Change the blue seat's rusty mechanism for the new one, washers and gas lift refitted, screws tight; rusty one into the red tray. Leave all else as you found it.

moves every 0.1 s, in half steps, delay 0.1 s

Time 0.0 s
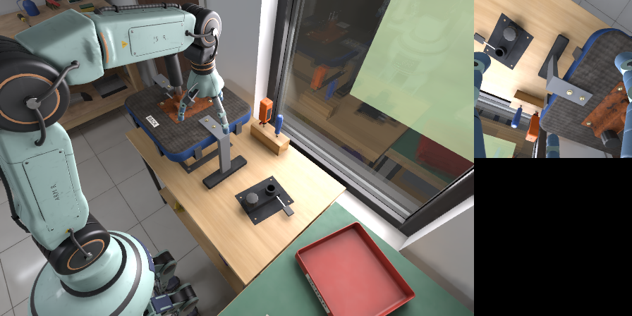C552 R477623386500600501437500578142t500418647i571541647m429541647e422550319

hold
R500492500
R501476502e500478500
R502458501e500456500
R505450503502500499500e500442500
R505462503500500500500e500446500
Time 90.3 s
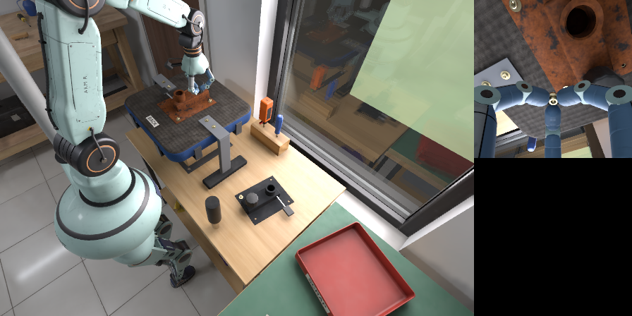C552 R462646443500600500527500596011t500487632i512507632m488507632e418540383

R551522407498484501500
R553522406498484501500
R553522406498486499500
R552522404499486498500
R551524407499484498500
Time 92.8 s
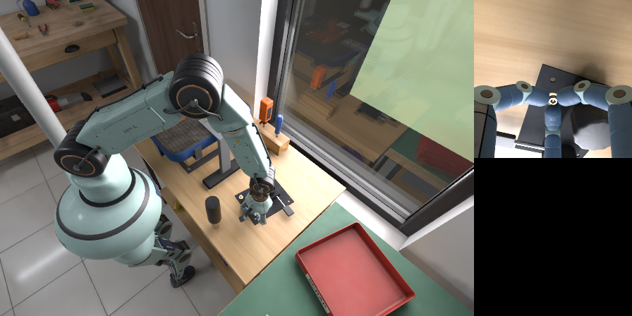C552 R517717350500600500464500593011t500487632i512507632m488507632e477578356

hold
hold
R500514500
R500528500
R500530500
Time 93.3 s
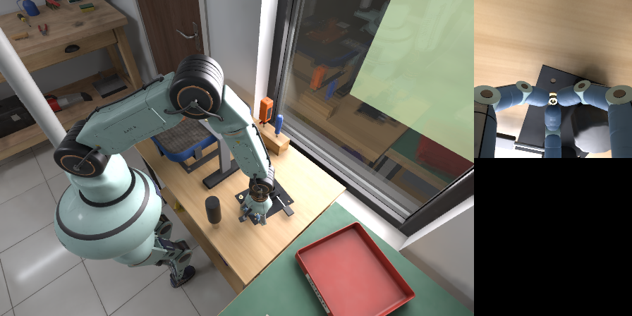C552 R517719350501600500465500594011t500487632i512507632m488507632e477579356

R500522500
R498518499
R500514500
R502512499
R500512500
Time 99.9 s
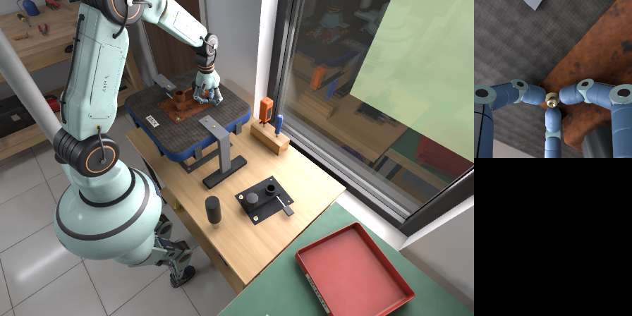C552 R470667454501600500423500564018t500483632i515508632m485509632e430551399

Rt500504501i496498501m504498501
hold
Rt500504501
Rt500504501i496498501m504498501
Rt500500499i499500499m501499499
Rt500502498i496498497m504497497
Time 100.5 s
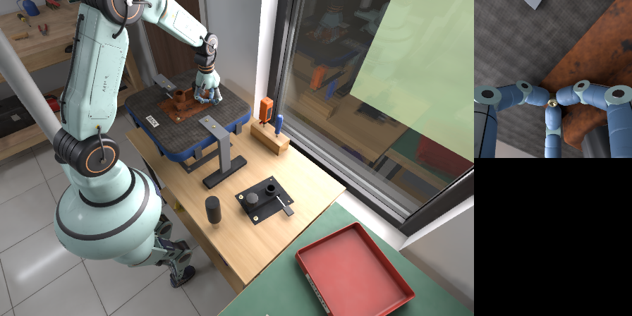C552 R470667455501600501423500564011t500487633i512506633m489507633e430551399

Rt500503497i494497496m505497496
hold
R500506500i495498497
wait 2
R500498500
R500488500
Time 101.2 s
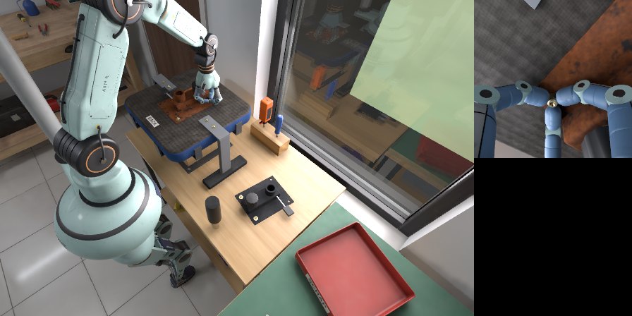C552 R470667455501600500423500564011t500486632i512506632m488507632e430551399

R500480500
R500472500
R503458497
R510448491500502500500
R534460466501506502500
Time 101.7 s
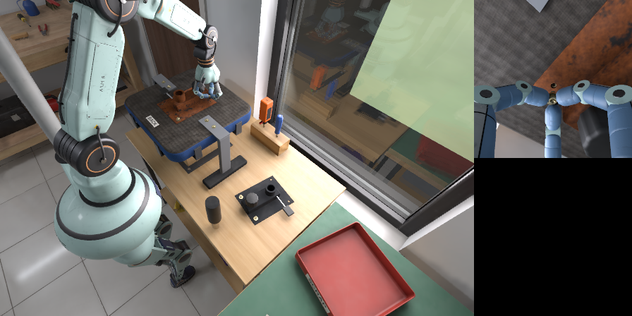C552 R471659454501600500423500564011t500486632i512506632m488507632e428549397

R558482440499508504500
R573496426499510504500
R573502426501510502500
R571510426501510502500
R571516426499512502500
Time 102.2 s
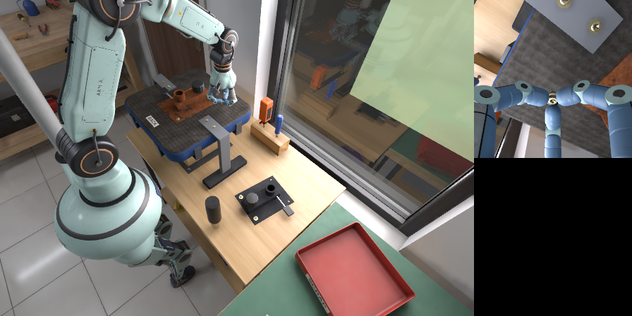C552 R487656437498600501429498570011t500486632i512506632m488507632e432547389

R571524428499512502500
R572530430498510501500
R570538430498510501500
R568542431499512502500
R566548433499512502500
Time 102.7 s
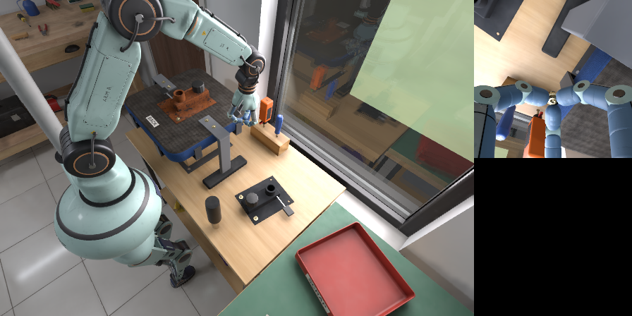C552 R506664417495600501436496577011t500486632i512506632m488507632e444551384

R565550436498510501500
R563552437500510500500
R561556437500512500500
R560560440499512502500
R560562441499510502500
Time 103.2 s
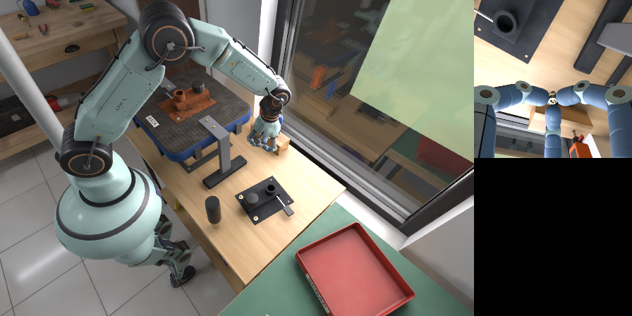C552 R523678399493600502445495584011t500486632i512506632m488507632e460562380

R560564440498510501500
R558562442498510501500
R558562442499512502500
R560562441501512502500
R560564440500510500500
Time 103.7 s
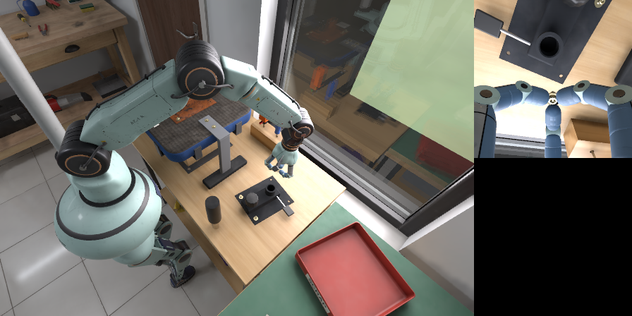C552 R540695383489599502454494589011t500486632i512506632m488507632e476580373

R557564443498510501500
R550562450498510501500
R539560460500508500500
R519556478
R504550493
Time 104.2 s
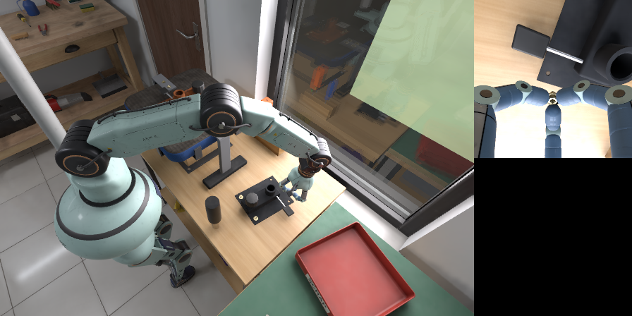C552 R553712369487599502462493592011t500486632i512506632m488507632e487602365

R498528501
hold
R499500502
hold
hold
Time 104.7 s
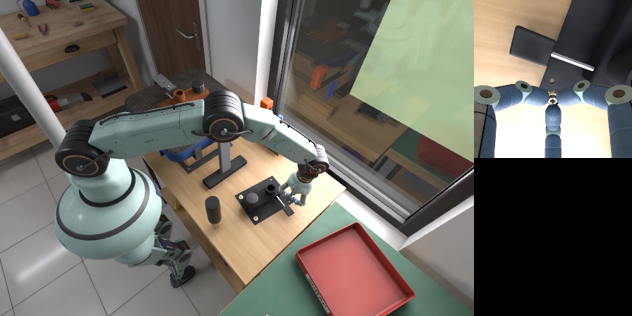C552 R552717369488599502462494592011t500486632i512506632m488507632e488607365

hold
R499514498
R498528499
R496530499
R498522501
R500518500
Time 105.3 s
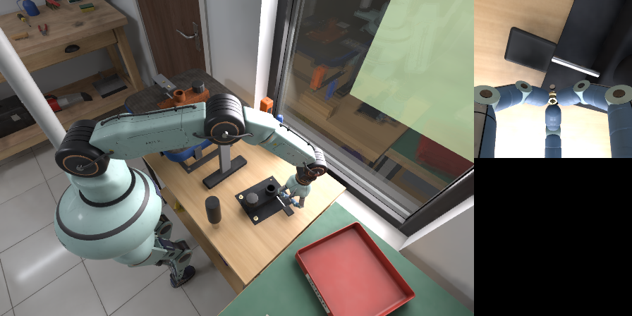C552 R552722369488599502462494592011t500486632i512506632m488507632e489609365

R500516500
hold
hold
R500500500
hold
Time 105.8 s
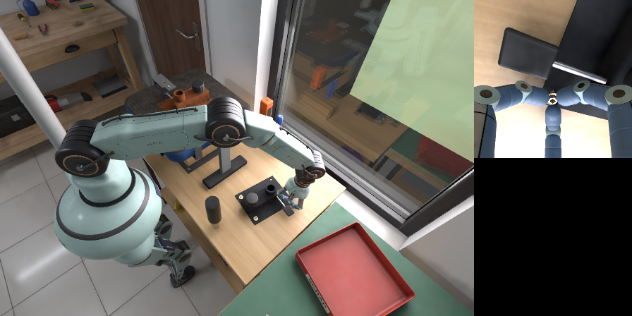C552 R552725369488599502462494592011t500486632i512506632m488507632e489612365

hold
R498502501501500502500
R496504501500500506500
R496504501501500510500
R498504501501500512500t500502499i496498498m504498497
R500502500503500510500t500501499i499499499m502499499
R500502500501500504500t500499500i501501500m499501500
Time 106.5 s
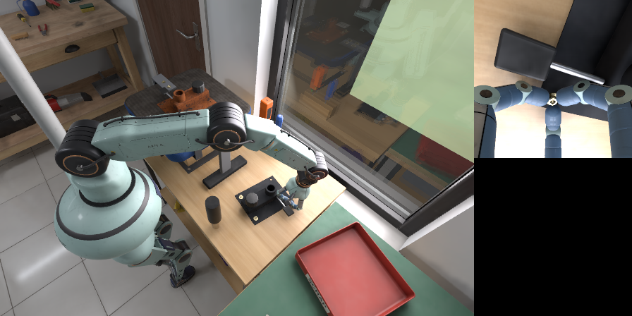C552 R551726369482598503462491592011t500486632i512506632m488507632e490617365

Rt500497500i502502500m497501500
hold
Ri502501500m498501500
hold
Ri501501500
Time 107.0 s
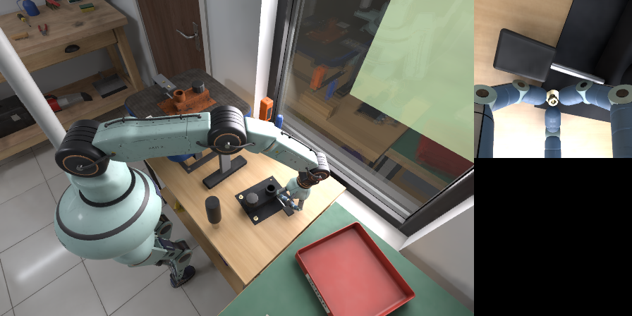C552 R551726369480598503463490592017t500483632i514508632m486508632e490618364

Ri501501501
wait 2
R504482499
R508464498t500499501m499501501
R510450499
R507440502
R484428511500502500500
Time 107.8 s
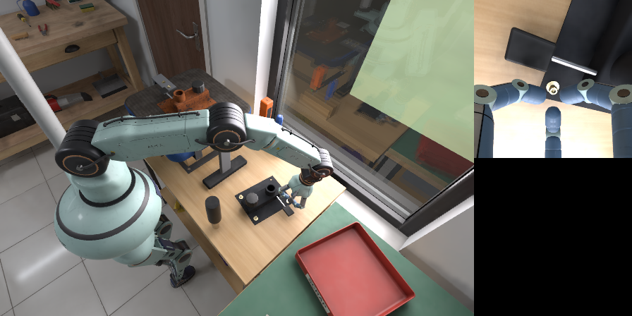C552 R552719369481598503463490592019t500483633i515508633m485509633e489615364

R458420522499504498500
R438424530499504496500
R426430533497504497500
R422432534497506497500
R421430537499506498500
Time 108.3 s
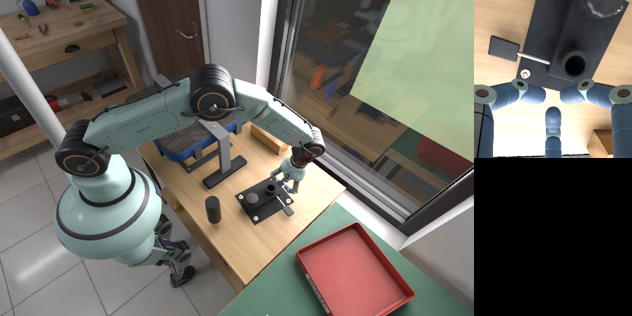C552 R541700375484599503465492593019t500482633i515508633m485509633e481587368

R421432537499506498500
R423434536498504499500
R422432534498504499500
R422432534499506498500
R423432536499506498500
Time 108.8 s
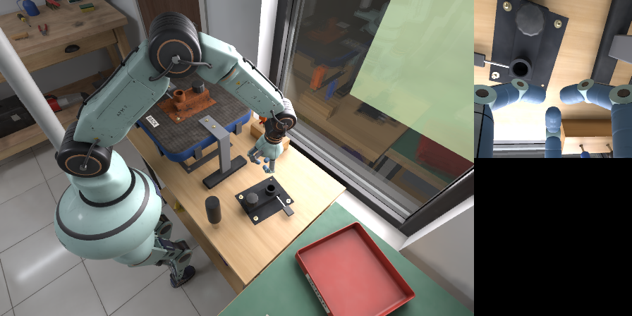C552 R520681385488599502470494595019t500482633i515508633m485509633e463563373

R423434536498504499500
R423436536498504499500
R422438539499506496500
R418444542499506496500
R414450543499504498500
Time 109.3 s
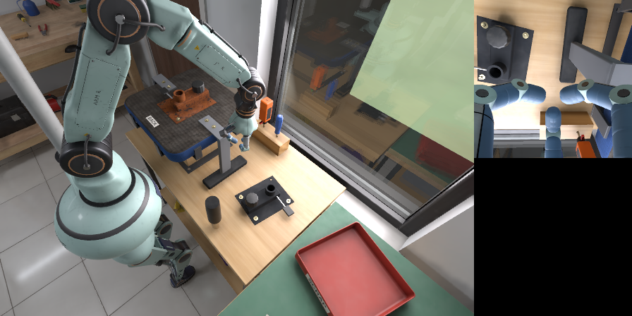C552 R498664395492600501474497597019t500482633i515508633m485509633e440546374

R411460546499504498500
R410468548499506498500
R408476551499506498500
R407482553499506498500
R409490555499506498500
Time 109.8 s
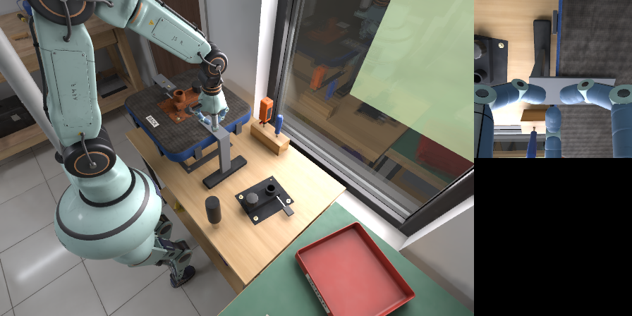C552 R474653408496600501479499598019t500482633i515508633m485509633e419537371

R407494555499504498500
R407498555499504498500
R407502555501506498500
R422512549501504498500
R438524538500504500500
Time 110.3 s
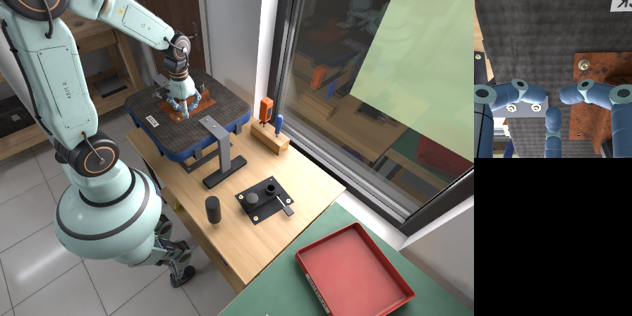C552 R449652422500600500484500599019t500482633i515508633m485509633e408535369

R465538522500502500500
R488546510
R499530502
R500510500
hold
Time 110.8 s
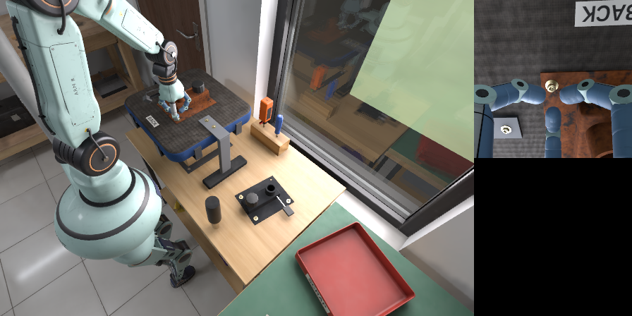C552 R441661428501600499485501599019t500482633i515508633m485509633e410536375

hold
R502512499
R502522499
R501524498
R502522499
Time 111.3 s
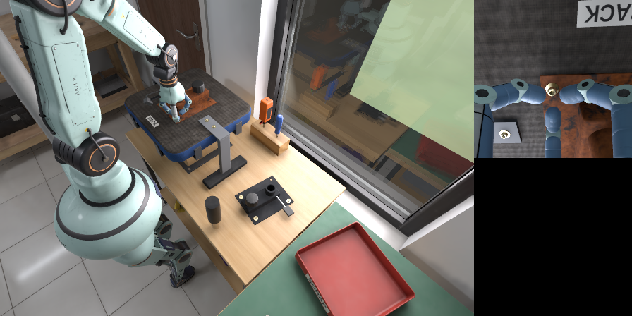C552 R441663427501600500485501599019t500482633i515508633m485509633e411537377

R500520500
R500518500
R500510500
hold
hold
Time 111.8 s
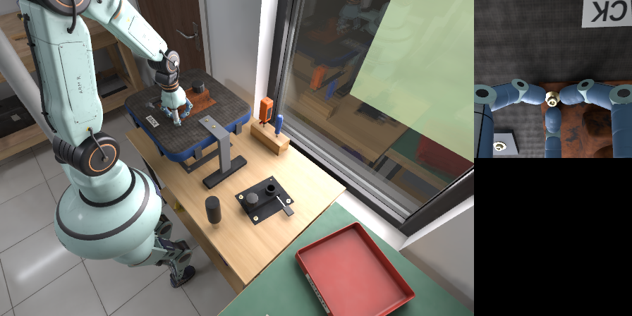C552 R441667427501600500485500599018t500483632i515508632m485509632e413538380

Rt500505500i496498500m504497500
hold
hold
Rt500499501i497498501m503498501
Rt500500499i498499499m502499499
Rt500503498i496498497m504498497
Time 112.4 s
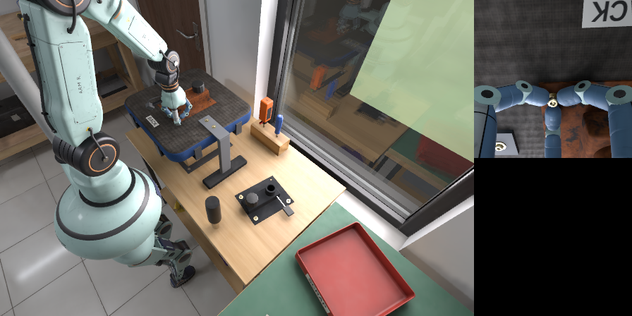C552 R441667427501600500485500599011t500487632i512507632m488507632e413538380

R499506498
Rm504498497
hold
Ri496497497
hold
R500500500
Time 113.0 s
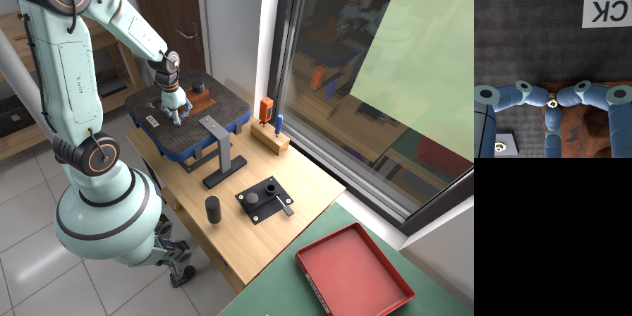C552 R441668427501600500485500599011t500486632i512507632m488507632e413538380

R500490500
R500482500
R500476500
R502466499
R506450500
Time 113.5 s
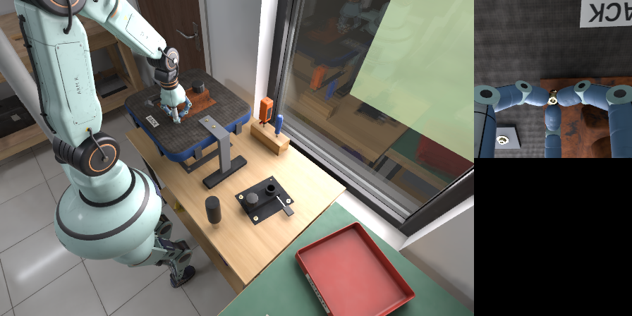C552 R441664427501600500485500599011t500486632i512507631m489507632e412537377

R531452498500494500500
R568470491501486502500
R598488487501480502500
R606496487500478500500
R606500487499478498500
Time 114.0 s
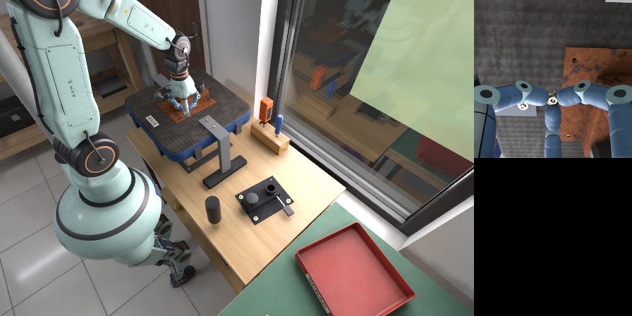C552 R454655426500600501477499597011t500486632i512507631m489507632e412536374

R606502485499478498500
R605508483499478498500
R607514480499478498500
R604524477499478498500
R598532472499478498500
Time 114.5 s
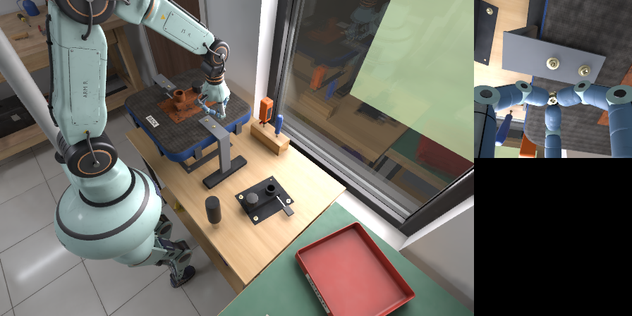C552 R483656421499600501457499590011t500486632i512507631m489507632e427542379

R595540469499478498500
R591548468499478498500
R583560468499478498500
R574572469499478498500
R566580467499478498500t500504497i496498498m503497498
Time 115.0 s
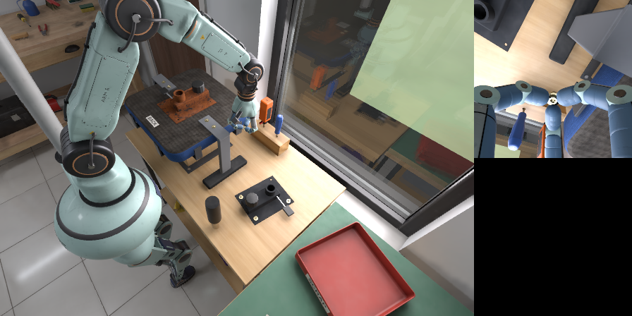C552 R507667413499600500440499580011t500486632i512507631m489507632e446552383

R557584467501478498500
R553588466501478498500
R553590466499478498500
R553592468499478498500
R551590469499478498500
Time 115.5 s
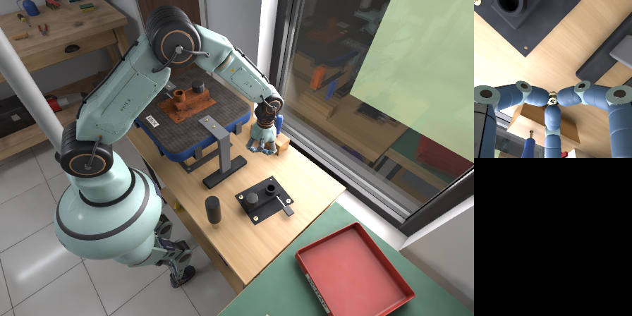C552 R523690403499600500425499566011t500486632i512507632m488507632e464568383

R546586471501480498500
R539580475501482498500
R527572484499488498500
R512562492
R501542498
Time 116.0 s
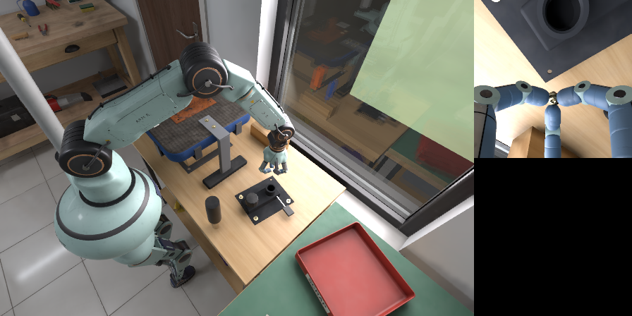C552 R535712396499600500415499552011t500486632i512507632m488507632e477586382

R500520500
hold
hold
hold
R500514500
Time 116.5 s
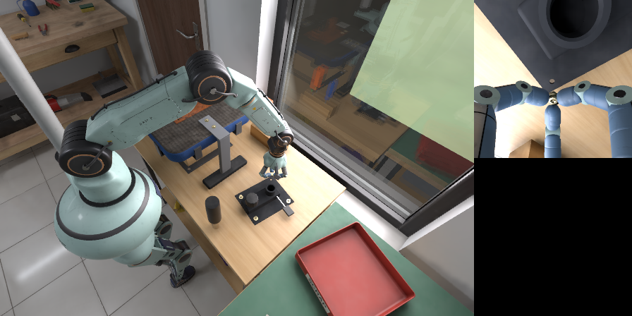C552 R535717396500600500414500552011t500486632i512507632m488507632e479590382

R501528502
R501530502
R502522501
R500518500
R500516500
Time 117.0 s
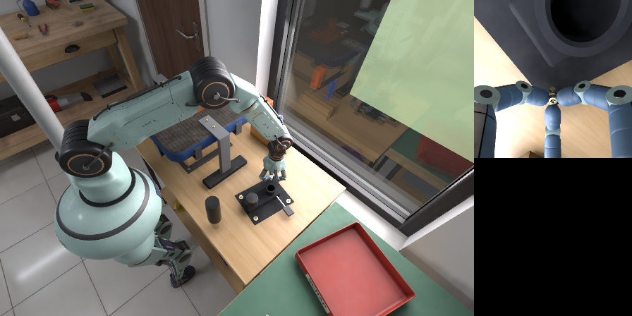C552 R536723396500600500414500552011t500486632i512507632m488507632e481595383

R500514500
R500512500
R500510500i497496498
R500508500
R500506500
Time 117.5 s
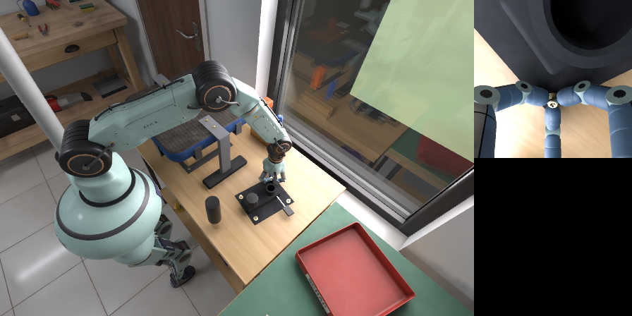C552 R536727396500600500414500552011t500486632i512507632m488507632e482597383

R498504501
hold
hold
hold
hold
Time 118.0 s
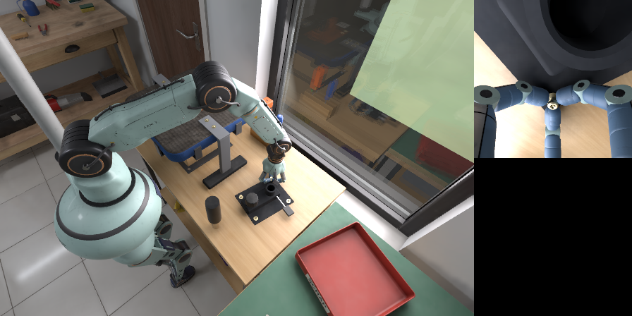C552 R536727396500600500414500552011t500487632i512506632m488507632e482598383

Rt500503498i497499498m503498498
Rt500501499i499500499m501499499
Rt500499500i501501500m499501500
Rt500496500i503502500m497502500
Rt500495500i504502500m496503500
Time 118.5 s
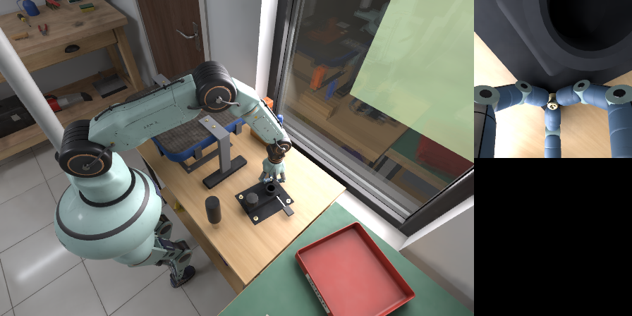C552 R535727396500600500414500552012t500486632i512506632m488507632e482598383

hold
Ri503501501m497501501
Rt500498501i502501501
Ri502501501
hold
Ri502501501
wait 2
R502486499
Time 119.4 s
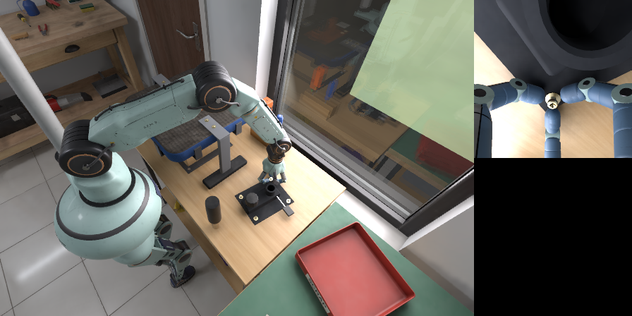C552 R535727396500600500414500552021t500481632i517508632m484509632e482598383

R502466499m499501501
R500442500i500501500m500501500
R499424498
R500410500i499501500
R500400500
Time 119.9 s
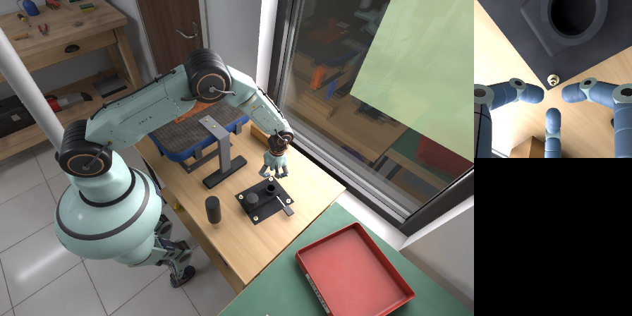C552 R536713396501600500414500552023t500481632i517509632m484510632e479589382

R500396500m499500500
R502394499
R502396499
R502394499
R500396500
